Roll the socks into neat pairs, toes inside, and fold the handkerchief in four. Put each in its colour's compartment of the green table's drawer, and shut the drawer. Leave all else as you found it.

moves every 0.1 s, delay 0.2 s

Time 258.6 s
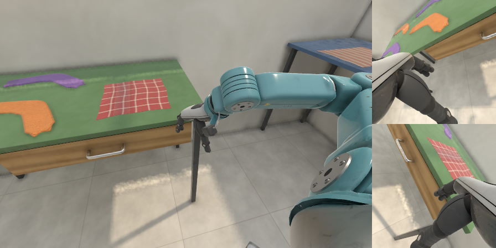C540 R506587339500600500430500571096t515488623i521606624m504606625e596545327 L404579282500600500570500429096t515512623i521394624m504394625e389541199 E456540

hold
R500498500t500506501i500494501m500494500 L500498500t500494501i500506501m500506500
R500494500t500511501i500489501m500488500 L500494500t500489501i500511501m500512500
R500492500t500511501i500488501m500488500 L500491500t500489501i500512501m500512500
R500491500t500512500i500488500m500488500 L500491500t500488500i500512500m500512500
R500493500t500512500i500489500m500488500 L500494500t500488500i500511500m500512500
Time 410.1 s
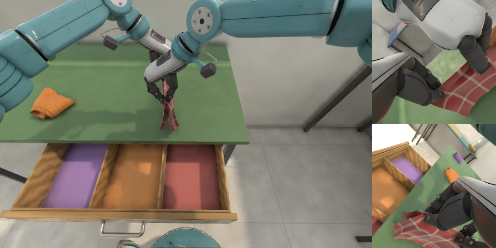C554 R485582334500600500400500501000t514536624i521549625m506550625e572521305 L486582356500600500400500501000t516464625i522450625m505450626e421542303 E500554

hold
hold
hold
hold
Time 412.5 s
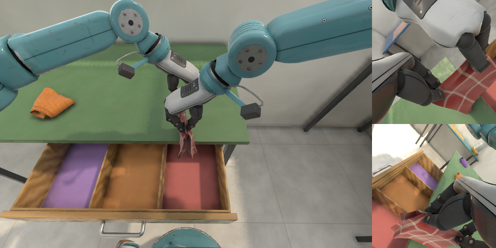C554 R501583308500600501400500501000t514536624i521549625m506550625e591509296 L501583330500600500400500501000t516464625i522450625m505450626e414542301 E500554

R516527471e507508499 L516527472
R512536477e508525507 L513536478
R510542483e508538510 L511543484e504511499
R509545487e509545509 L510546489e508525498
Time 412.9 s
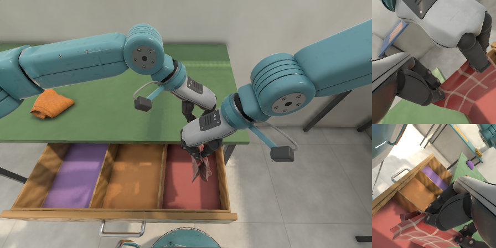C554 R509589293500600500400500500000t514536624i521549625m506550625e596507292 L509589316500600501400500500000t516464625i522450625m505450626e416545301 E500554

R508547492e508548507 L509547493e508532497
R507546496e505545505 L506546497e508529495
R502542498500500498500e498539505 L501541499e504521494
R496539498500500496500e489535507 L496538499e500519493
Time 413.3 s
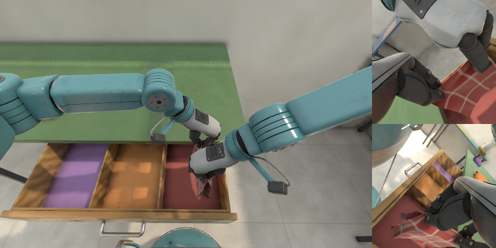C554 R513608287500600499400500500000t514536624i521549625m506550625e600524296 L514608310500600500400500500000t516464625i522450625m505450626e419555300 E500554

R489535499500500495500e481531510 L490534500
R485531500500500494500e475527511 L485531501500500500500
R482528500501500494500e471523511 L483528501500500501500
R481526499501500494500e468520510 L482526500500500502500
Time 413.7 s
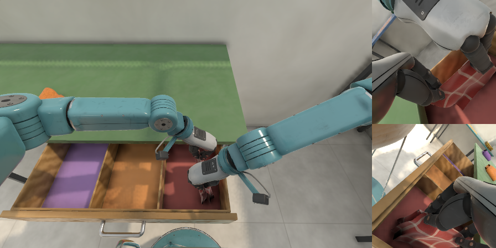C554 R512625286505600499400505500000t514536624i521549625m506550625e596539299 L513625309500600500400500500000t516464625i522450625m505450626e419563297 E500554

R480524500500500493500 L482524501500500503500
R479523500500500493500 L481523501500500503500
R479522500500500493500 L480522501501500504500
R480522500500500493500e468519502 L481520501501500504500
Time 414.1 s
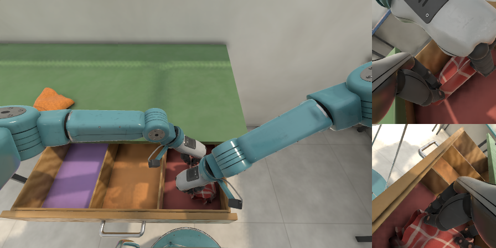C554 R505636286514599499401514500000t514536624i521549625m506550625e582548303 L506636309497600500400497500000t516464625i522450625m505450626e416568294 E500554

R482518500500500494500e476522498 L484517501500500503500
R485514500501500495500e483522496 L487514501500500502500
R491508500 L492508501
R496503500500500499500 L496504501500500501500
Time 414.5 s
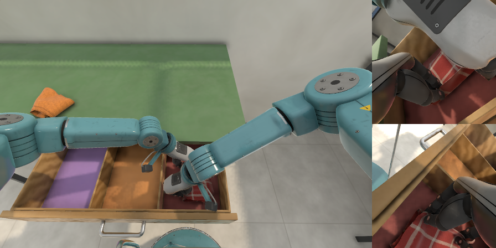C554 R497645285523597499403523500000t514536624i521549625m506550625e570555304 L498645308493600500400493500000t516464625i522450625m505450626e413570292 E500554

L499500502
hold
hold
Rt504525490i498484493m499492496 Lt502474489i497517492m500507495
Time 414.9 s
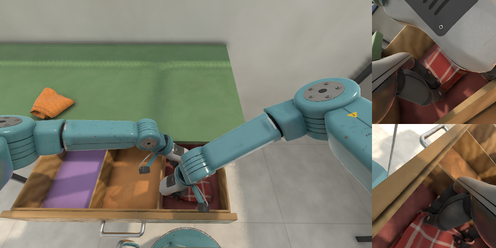C554 R495646285525597500403525500000t514536624i521549625m506550625e567558303 L496647308491600500400491500000t516464625i522450625m505450626e412570291 E500554

Rt502512495i500499498m499501498 Lt501487495i499504497m499498498
Rt501497499i500512500m499510499 Lt499503499i499489500m499487500
Rt501491500i500517500m500515500 Lt499509500i499483501m499486500
Rt501488501i499517500m499516501 Lt499512500i499484499m499485500
Rt501491501i500509500m499513501 Lt499508500i500490500m500493500
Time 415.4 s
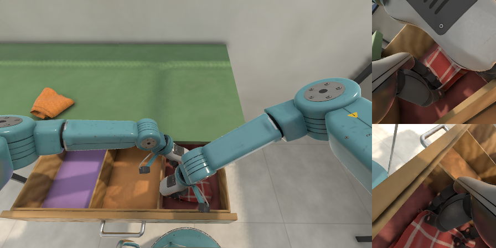C554 R496647285525597500403525500003t514537623i521555625m505555624e568559303 L496647308491600500400491500004t516463624i521445625m504443625e412570291 E500554

Rt500497500m499510500 Lt500503500
Li500500501
R496494502t500501500m500510501e498500500 L499496500i500501500m500501500
R495486502e502501500 L499488500
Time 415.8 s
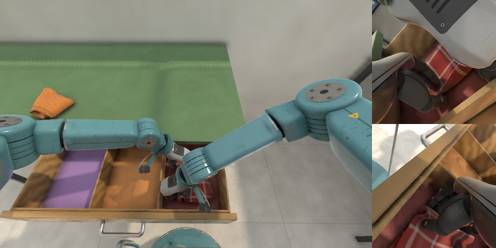C554 R496647285525597499403525501023t515527624i521566625m504564624e568559303 L496647309491600500400491500026t515473624i521432625m504433625e412570291 E500554

R494476502i500501500m500507501e505495501 L499478500
R493468502501499502500t500505499i500498500m500501501e504486503 L499471500
R494460503501499504500t500500501i500499500m500502501 L499465502500500499500
R497455504501499507500t500499500m500504502 L501461503500500498500
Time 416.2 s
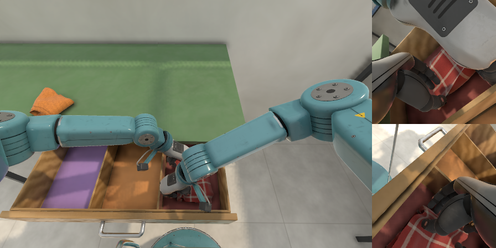C554 R496641285526596499404526501024t515527624i521567625m504565624e570559303 L495640309491600500400491500025t515473624i521433625m504434625e411568292 E500554

R503454507500500509500m500503501 L503456505500500497500
R508452508500500512500m500500501 L505453506499500496500e493478505
R508455507500500513500m500499500 L505455506499500495500e494479505
R507462506500500512500 L504462506500500496500
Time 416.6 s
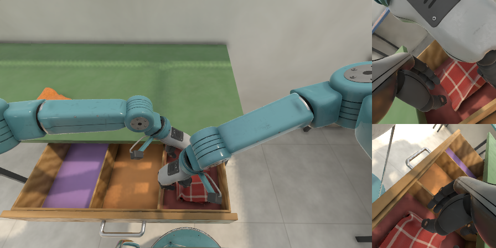C554 R496623287515599500401515501025t515527624i521566625m504568626e578550304 L497623310495600500400495500025t515473624i521433625m504434625e408561293 E500554

R505474504500500508500 L503474504500500497500
R502487502
R500497501 L500498500
hold
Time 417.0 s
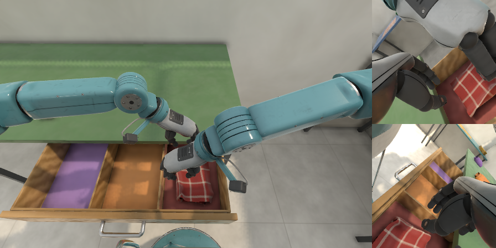C554 R498609289500600500400500501024t515527624i521566625m504567626e591543301 L498609312500600500400500500025t515473624i521433625m504434625e406553295 E500554

hold
R502498509500500501500t500494500i500506500m500506499 L487498505500500501500t500506500i500494500m500494500
R503495520500500502500t500488500i500512500m500511499e506488498 L472495510500500502500t500511500i500489500m500488500
R504493529500500503500t500484500i500517500m500516500e508486497 L459493515500499503500t500516500i500484500m500484500
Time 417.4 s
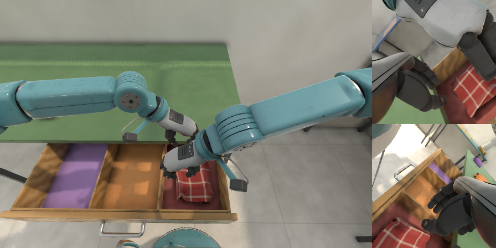C554 R498608289500600500400500500025t515527624i521566625m504567626e591542301 L498609312500600500400500500025t515473624i521433625m504434625e406553295 E500554

R506492533500500503500t500482500i500518500m500518500e508487497 L452492517500499503500t500518500i500483500m500482500
R507492535500500503500t500482500i500518500m500518500 L449492518500499504500t500518500i500482500m500482500
R506491536500500504500t500481500i500517500m500518500 L449491519500499504500t500519500i500485500m500482500
R506491537500500504500t500482499i500516499m500518500 L449491519500499504500t500518499i500485500m500482500
